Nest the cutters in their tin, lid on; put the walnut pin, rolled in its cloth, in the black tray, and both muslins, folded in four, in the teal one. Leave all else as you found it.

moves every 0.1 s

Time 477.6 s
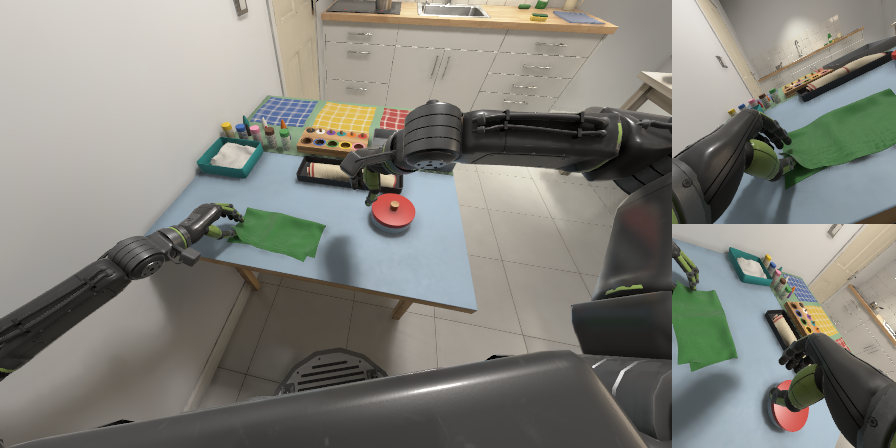C552 R517588341497600505460495591038t515520624i521574626m504573625r488574621l472576609e605543306 L433624343534585539483547413019t515469625i522435627m504434626r486431622l471430610e376586237

Lt500513500i499490499m500491500r502494499l501493499
R501499499 Lt500504500m500498500
Lt500499500i500501500r500496500l500499500
L501498498
Li500501500
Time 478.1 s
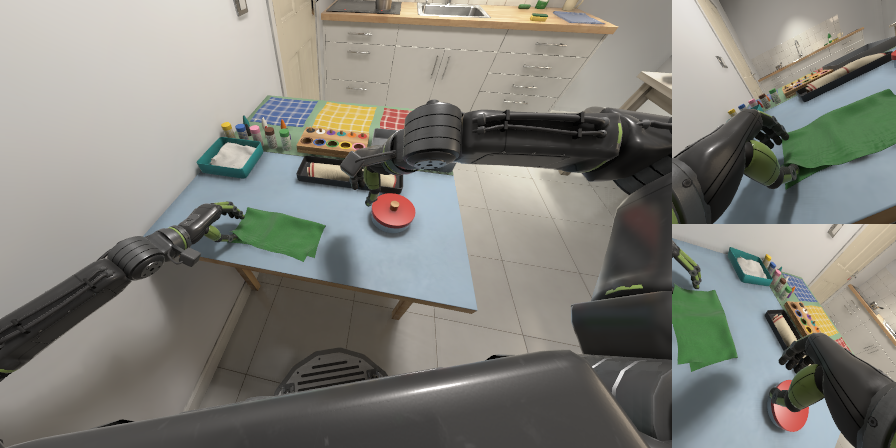C552 R517588341497600505460495591038t515520624i521574626m504573625r488574621l472576609e605543306 L433624343534585539483547413041t515481624i521426625m504426625r488425622l472423609e376586237

hold
L500498499
L501498498
L501497498
hold
L500498498
L500498497
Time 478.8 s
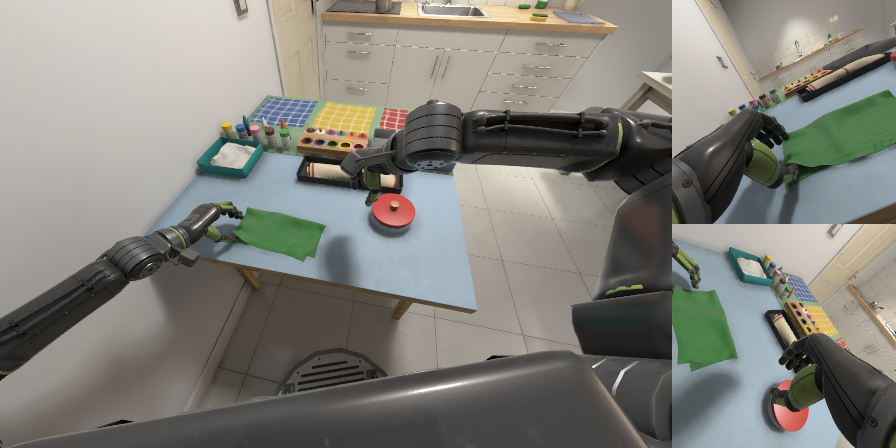C552 R517588341497600505460495591038t515520624i521574626m504573625r488574621l472576609e605543306 L433624342534585539483547413040t515481624i521426625m504426625r488425622l472423609e375585237

L499498496499501501500
L498498493496502501500
L497496489495503501500
L496494488494504502500
L495492489493505504500
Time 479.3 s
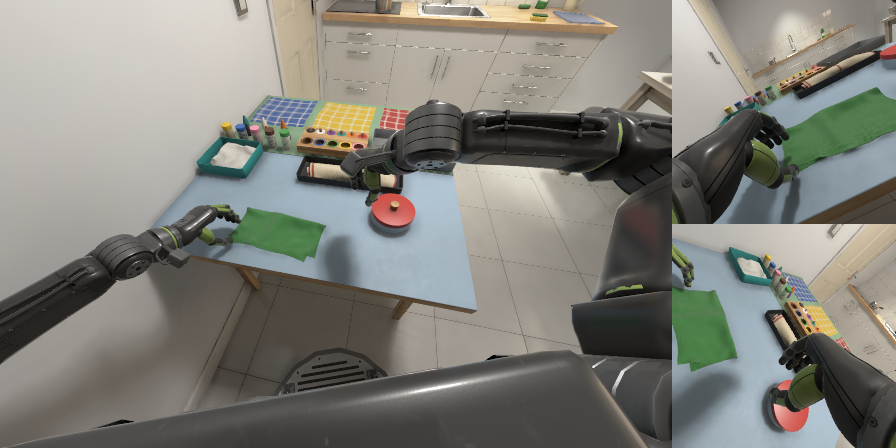C552 R517588341497600505460495591038t515520624i521574626m504573625r488574621l472576609e605543306 L432623338534588533480542411040t515481624i521426625m504426625r488425622l472423609e373578236

L496488492493508505500e494476505
L497483496494510506500
L498480499494511507500
L500481500494511508500
L501481503496512507500
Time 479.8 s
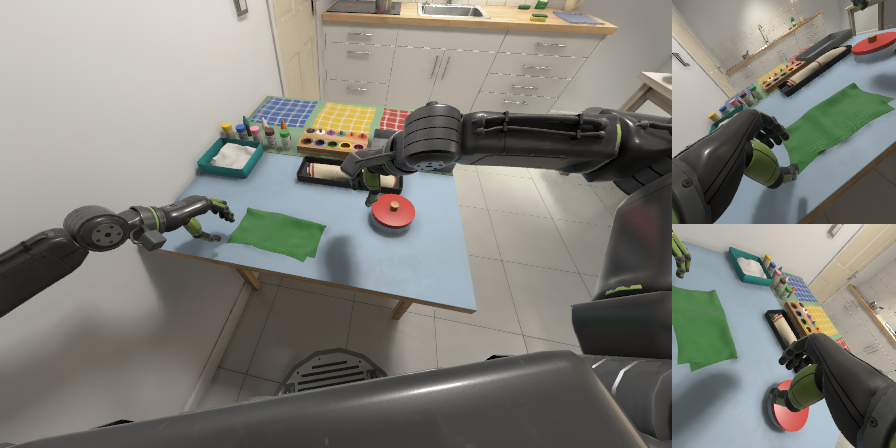C552 R517589341497600505460495591038t515520624i521574626m504573625r488574621l472576609e605543306 L429615336527595515459525412040t515481624i521426625m504426625r488425622l472423609e371570241

L502483506497513506500
L503484508498513506500
L504485509498513506500
L504486508498511505500
L504487507498510504500
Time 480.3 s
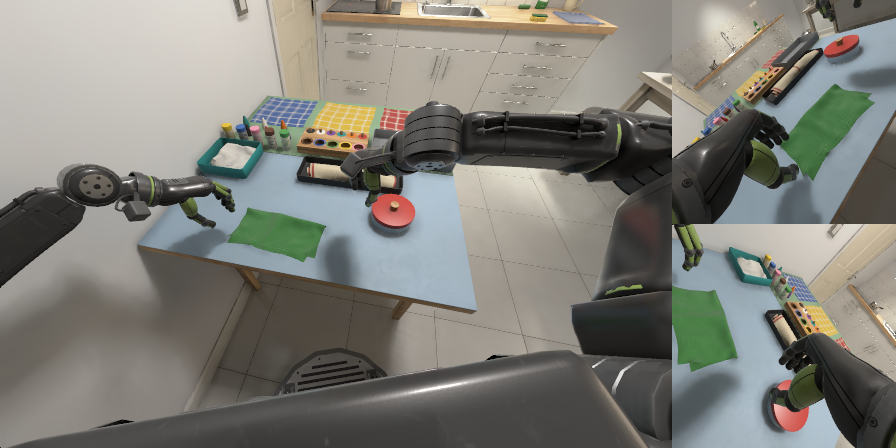C552 R517589341497600505460495591038t515520624i521574626m504573625r488574621l472576609e605543306 L430607340519598505438516423040t515481624i521426625m504426625r488425622l472423609e374571252

L503490506499508504500
L503492505499506503500
L502494503499505502500
L501495502500503502500
hold
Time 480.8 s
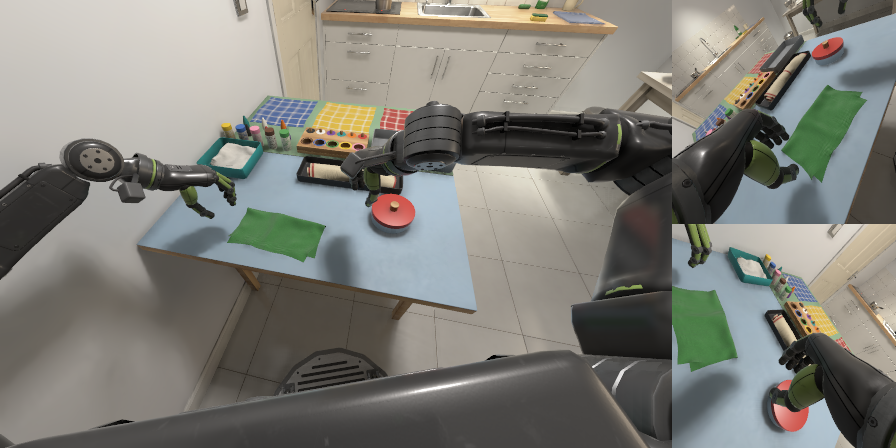C552 R517589340497600505460495591038t515520624i521574626m504573625r488574621l472576609e605543306 L431604342514599501429511431040t515481624i521426625m504426625r488425622l472423609e377571259

hold
L501499499500500500500
hold
L501499499500501500500
L502499499500502500500
L504500499500503500500
L506500500501505501500
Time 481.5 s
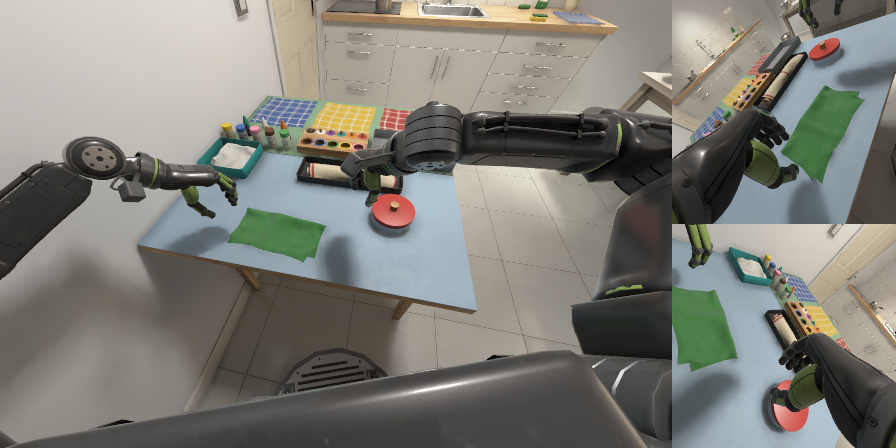C552 R517589340497600505460495591038t515520624i521574626m504573625r488574621l472576609e605543306 L432604342514599501427510432040t515481624i521426625m504426625r488425622l472423609e377571260

L508501500501507501500
L510502499501510502500
L513503499501512502500
L515503499501514502500
L516504499501515502500
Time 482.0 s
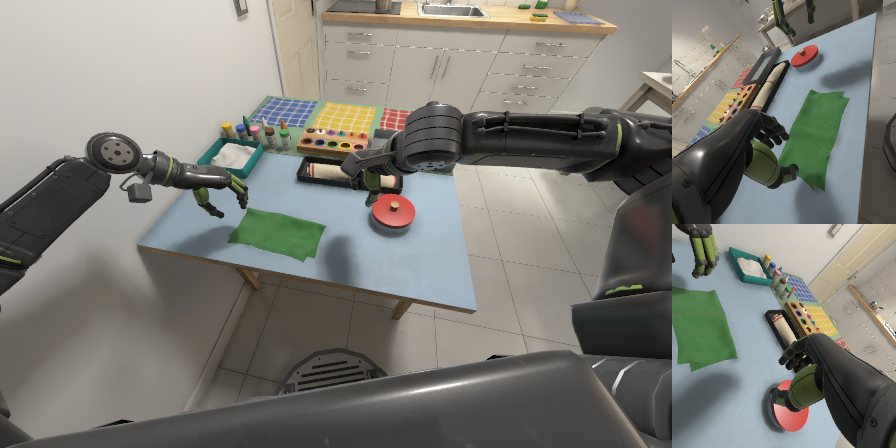C552 R517589340497600505460495591038t515520624i521574626m504573625r488574621l472576609e605543306 L437606342510599500415509449040t515481624i521426625m504426625r488425622l472423609e381573266

L516504499501516502500
L517504499501516502500
L517504499501515503500
L516504499501515503500e512499517
L516504499501516502500
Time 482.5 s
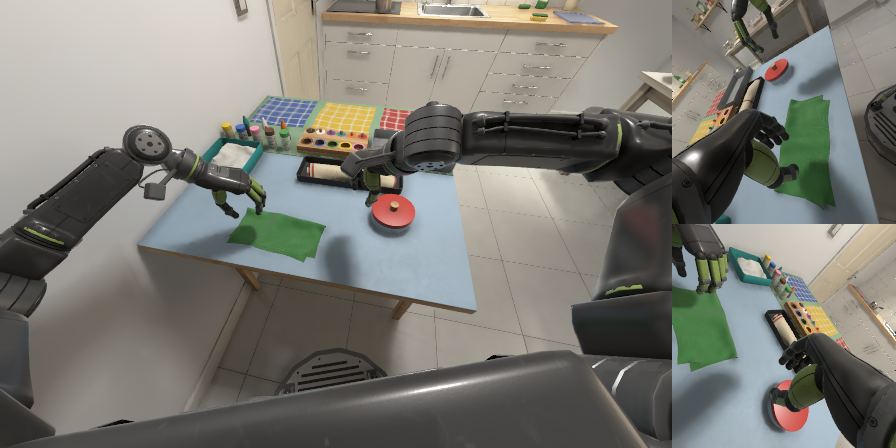C552 R517589340497600505460495591038t515520624i521574626m504573625r488574621l472576609e605543306 L446609342505600499403505476040t515481624i521426625m504426625r488425622l472423609e387575275

L516504499501516502500
L516504500501516502500
L516505500501515502500
L516508499501515502500
L514511498501515502500
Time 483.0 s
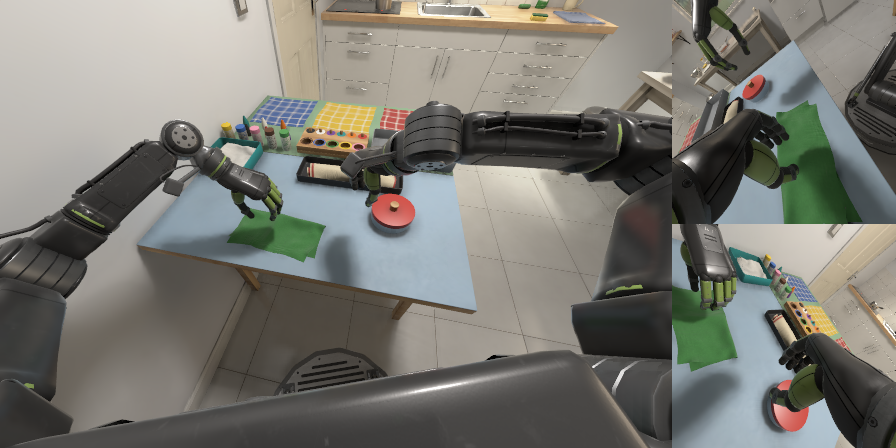C552 R517589340497600505460495591038t515520624i521574626m504573625r488574621l472576609e605543306 L455613343501600500400501507040t515481624i521426625m504426625r488425622l472423609e395576284

L511515499501512501500
L509517499500509500500
L506517499500507500500
L504514499500506500500
L503509499500504500500
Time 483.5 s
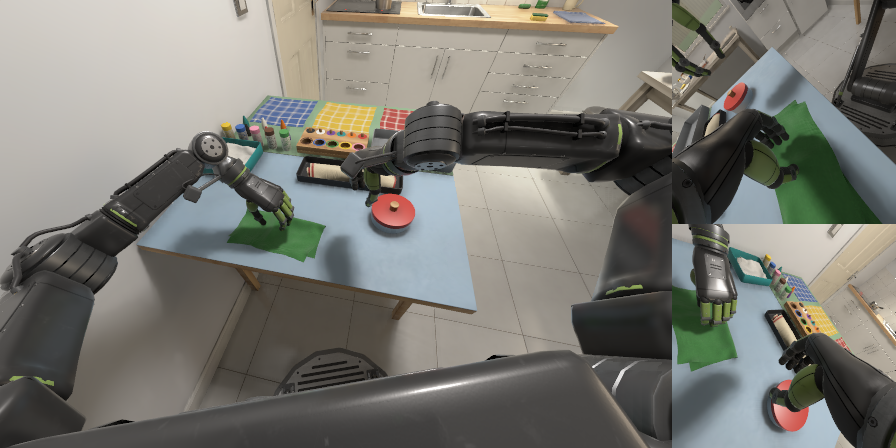C552 R517589340497600505460495591038t515520624i521574626m504573625r488574621l472576609e605543306 L459622342500600500403500524040t515481624i521426625m504426625r488425622l472423609e401580287

L502505499
L501502499501501500500
hold
L500499499500500500500
hold
L500500499
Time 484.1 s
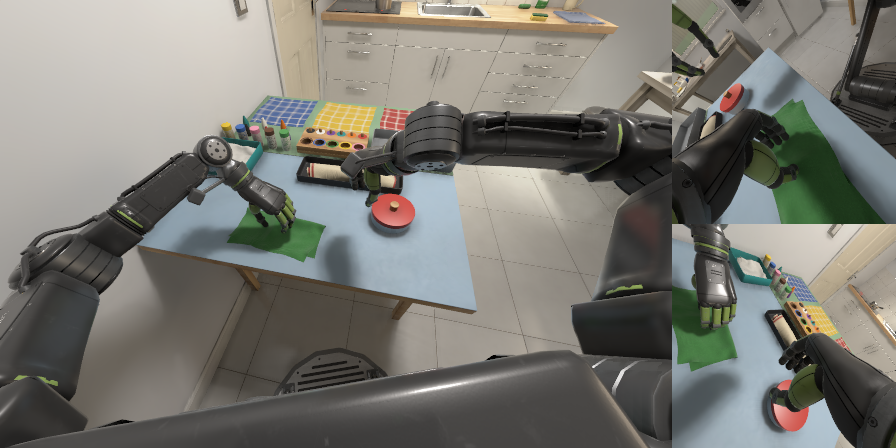C552 R517589340497600505460495591038t515520624i521574626m504573625r488574621l472576609e605543306 L460623343500600500403500526040t515481624i521426625m504426625r488425622l472423609e402580288

L500503499
L500506499
L500508499
L500507499
hold
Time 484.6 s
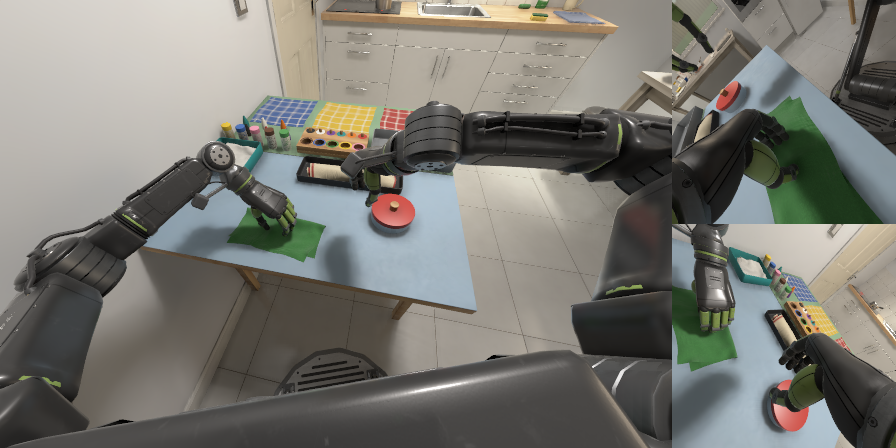C552 R517589340497600505460495591038t515520624i521574626m504573625r488574621l472576609e605543306 L460627342500600500403500526040t515481624i521426625m504426625r488425622l472423609e403582287

hold
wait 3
L499499499
L498499499
hold
hold
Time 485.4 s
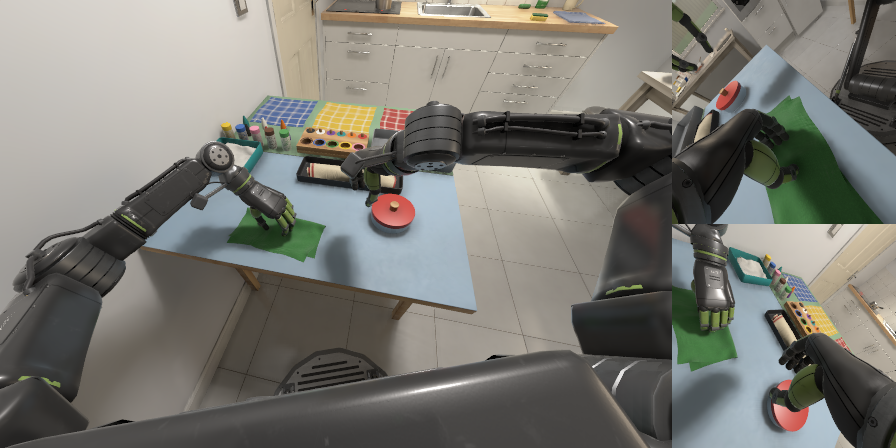C552 R517589340497600505460495591038t515520624i521574626m504573625r488574621l472576609e605543306 L459627342500600500403500526040t515481624i521426625m504426625r488425622l472423609e402582287

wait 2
L500501499
L500502499
L500502499
L500502499
L500502499
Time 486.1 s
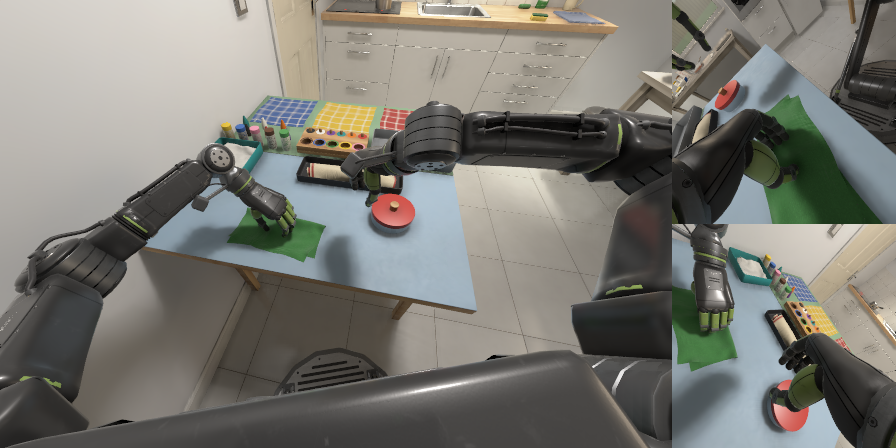C552 R517589340497600505460495591038t515520624i521574626m504573625r488574621l472576609e605543306 L459628342500600500403500526040t515481624i521426625m504426625r488425622l472423609e403582287

L500502499
L500503499
hold
L500503499
hold
Lm499500500
hold
Lt500495500i500505500m500504500r500505500l500505500
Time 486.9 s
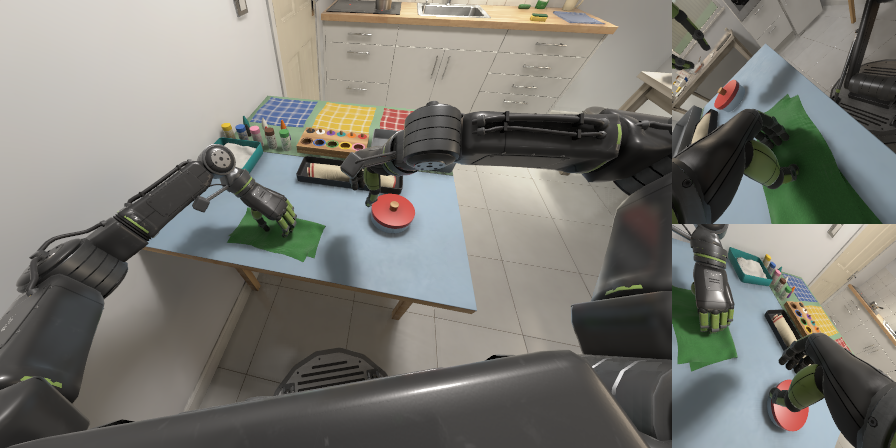C552 R517589340497600505460495591038t515520624i521574626m504573625r488574621l472576609e605543306 L459629343500600500403500526040t515481624i521426625m504426625r488425622l472423609e403583287

hold
L500502499m500504500r500505500l500505500
Lt500496500i500505500m500504500r500505500l500505500
Lt500496500i500505500m500504500r500505500l500505500
Lt500496500i500505500m500504500r500505500l500505500
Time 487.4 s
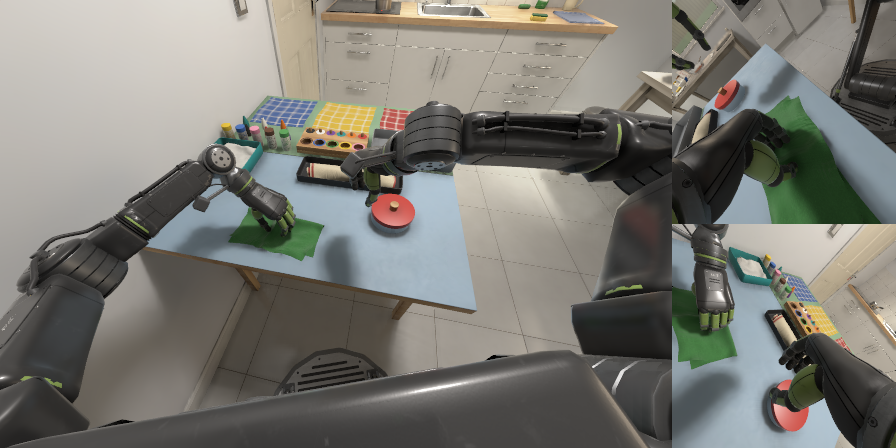C552 R517589340497600505460495591038t515520624i521574626m504573625r488574621l472576609e605543306 L459628343500600500403500526030t515477624i521432626m504432625r488433622l472431609e403583287

Lt500495500i500506500m500505500r500505500l501505500
Lt500495500i500506500m500504500r500505500l501506500
Lt500495500i500507499m500505500r500505500l500505500
Lt500495500i500508499m500505500r500505500l500505500
Lt500495500i500507499m500505500r500505500l500505500
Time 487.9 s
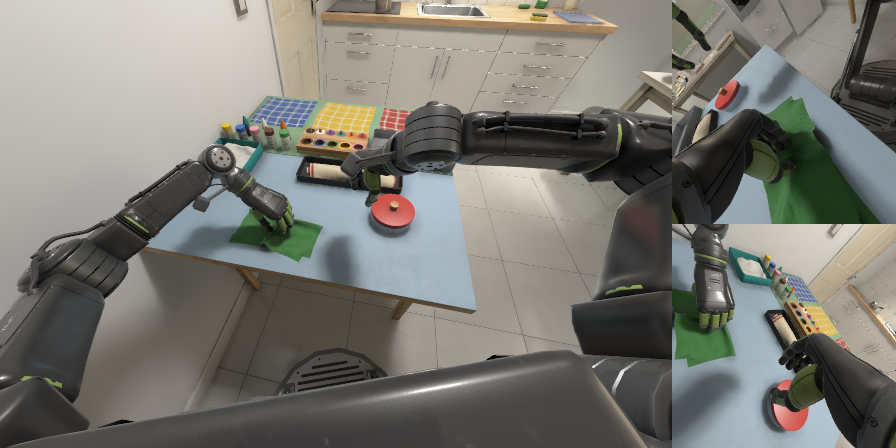C552 R517589340497600505460494591038t515520624i521574626m504573625r488574621l472576609e605543306 L460628343500600500403500526018t515472625i521438625m504439625r488441622l472439609e403583287

Lt500494500i500505500m500505500r500505500l500505500
Lt500494500i500505500m500505500r500505500l500505500
Lt500493500i500505500m500505500r500505500l500505500
Lt500493500i500506500m500505500r500505500l500506500
Lt501492499i500506499m500505500r500506500l500506500
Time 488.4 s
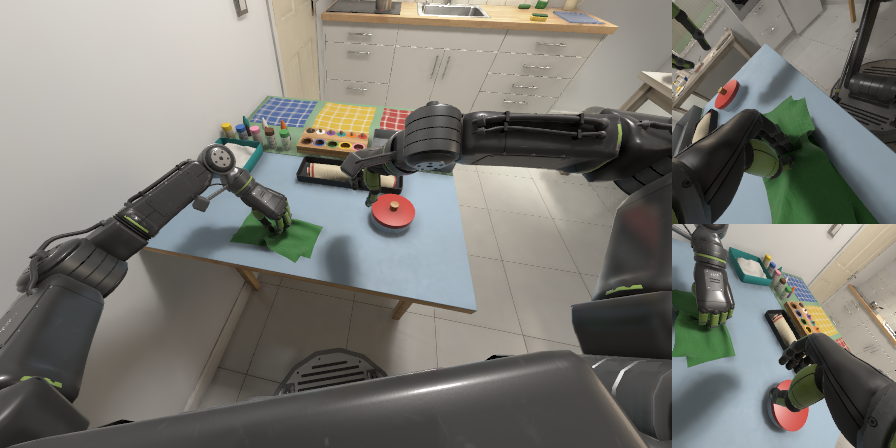C552 R517589340497600505460494591038t515520624i521574626m504573625r488574621l472576609e605543306 L459628343500600500403500526006t514467625i521446626m504447625r488449622l472447609e403583287

Lt501497499i500506499m500505500
Li500506499m500506500
Lt502484495i499507497m500503498
Lt503469488i498513494m501505496
L499502498t506456478i498519490m501509494
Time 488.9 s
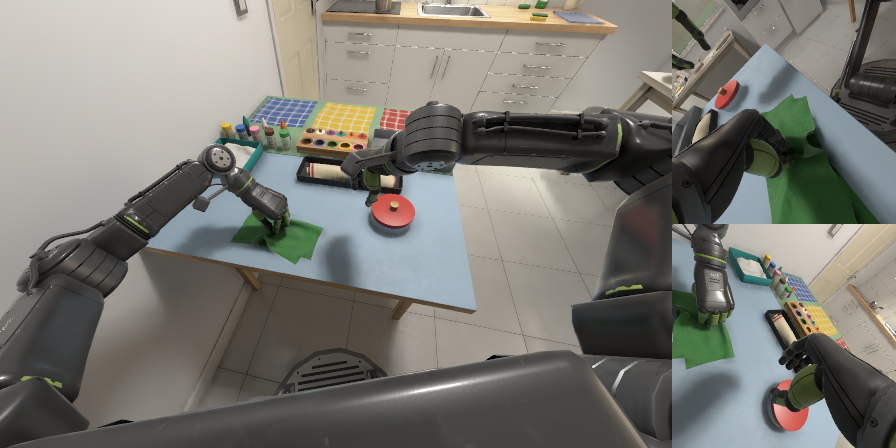C552 R517589340497600505460495591038t515520624i521574626m504573625r488574621l472576609e605543306 L459628343500600500403500526000t515465625i521451625m504451625r488453622l472452609e403583287

Li498520490
Li499521489
hold
Lt506460478
Lt506460478i497524488m503511494
L500503499
Li497525488
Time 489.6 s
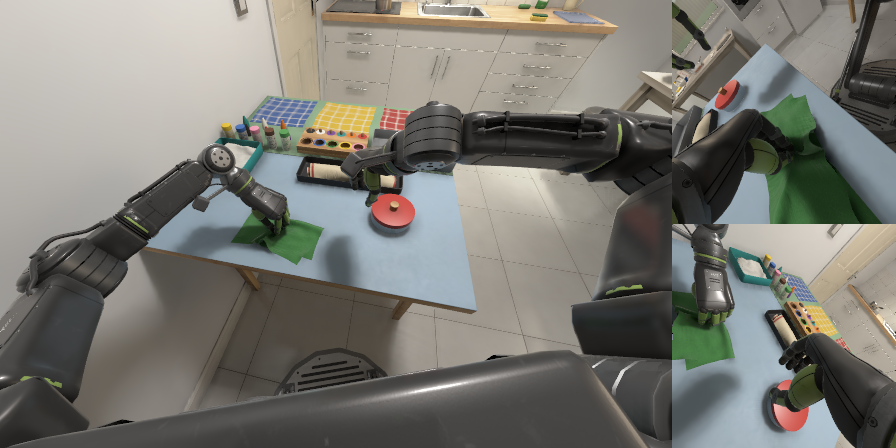C552 R517589340497600505460494591038t515520624i521574626m504573625r488574621l472576609e605543306 L459628343500600500403500526000t515460625i522448626m502450625r488453622l472452609e403583287

Lt505460478
L500502498m503512494
hold
hold
L500503499t505460478
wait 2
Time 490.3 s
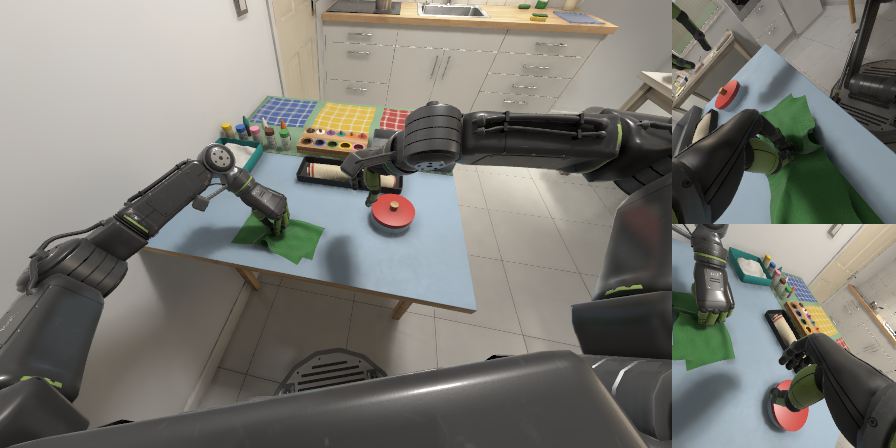C552 R517589340497600505460495591038t515520624i521574626m504573625r488574621l472576609e605543306 L459628343500600500403500526000t516460625i522448626m508450626r488453622l472452609e403583287

L500502498
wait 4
L500501499
L500498499
L500494498
L500491498
L500488498
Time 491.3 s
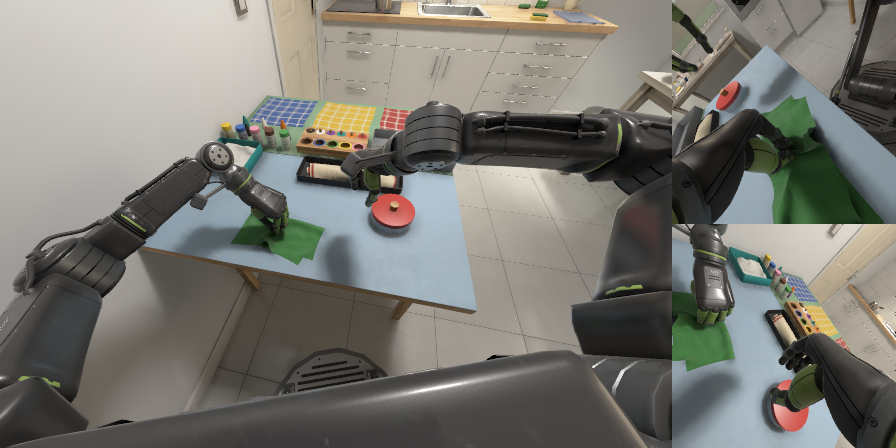C552 R517589340497600505460495591038t515520624i521574626m504573625r488574621l472576609e605543306 L459626342500600500403500526000t516459625i522447626m508450626r488453622l472452609e402582287

L500488498
L500490499
L499493499
hold
hold
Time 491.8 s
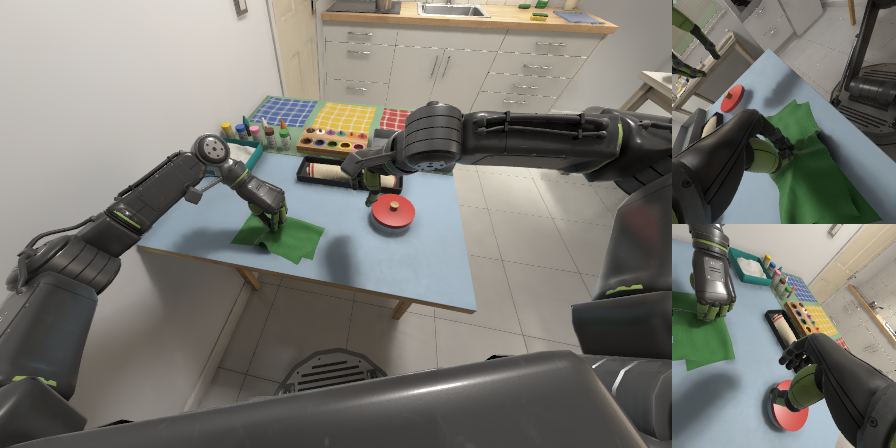C552 R517589340497600505460495591038t515520624i521574626m504573625r488574621l472576609e605543306 L459622342500600500403500526000t516459625i522447626m508450626r488453622l472452609e402580287

hold
hold
hold
L501500499
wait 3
L500497499
L500494499
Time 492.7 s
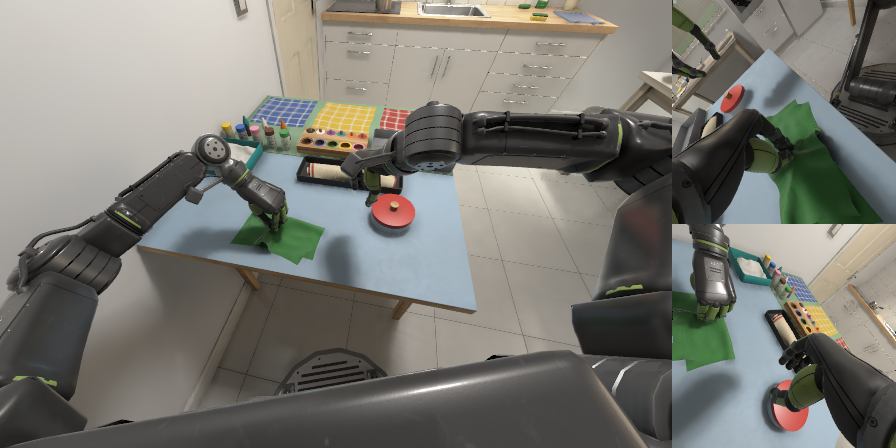C552 R517589340497600505460495591038t515520624i521574626m504573625r488574621l472576609e605543306 L459622342500600500403500526000t516459625i522447626m508450626r488453622l472452609e402580287

L500489499
L499486499
L499482499
L500479499
L500475499
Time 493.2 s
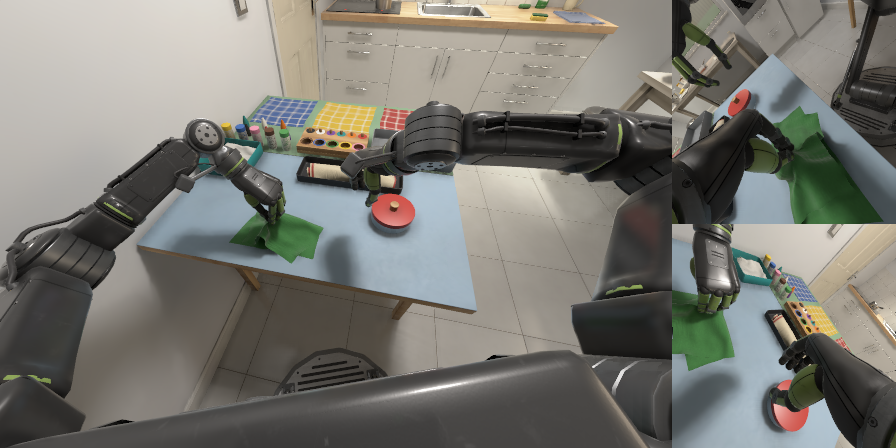C552 R517589340497600505460495591038t515520624i521574626m504573625r488574621l472576609e605543306 L459613342500600500403500526000t516459625i522447626m508450626r488453622l472452609e401577288

L500472499
L500471499
L499473499
L499477500500497500500
L498480501500494500500e496487501
